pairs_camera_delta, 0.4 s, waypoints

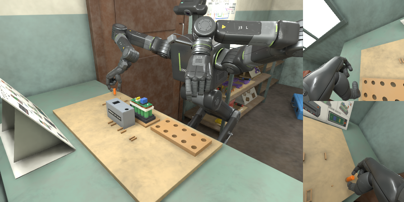R -215 -68 1096, 1 90 44, -100 -1 4, 12, tips 15 28 124, 15 66 125, 7 43 74, -10 40 66, -21 39 59. L 127 -9 612, 1 90 44, 29 -42 86, 21, tips 16 -22 106, 17 -72 107, 6 -44 74, -10 -40 66, -21 -39 60. Base. Camera 468, -1 -90 -43

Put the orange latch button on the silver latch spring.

R: position x=+0 y=+0 z=+0 grip=-7 thumb thumb_x=+0 thumb_y=+6 thumb_z=+0 index index_x=+0 index_y=-4 index_z=+0 middle middle_x=+0 middle_y=+0 middle_z=+0 ring ring_x=+0 ring_y=+0 ring_z=+0 little little_x=+0 little_y=+0 little_z=-1 | L: position x=+0 y=+0 z=+0 rotation rx=+0.0 ry=+0.0 rz=+0.1 grip=+1 thumb thumb_x=+0 thumb_y=+0 thumb_z=+0 index index_x=+0 index_y=+0 index_z=+0 middle middle_x=+0 middle_y=+0 middle_z=+0 ring ring_x=+0 ring_y=+0 ring_z=+0 little little_x=+1 little_y=+0 little_z=-1 | base forward=+0 left=+0 turn_left=+0.0
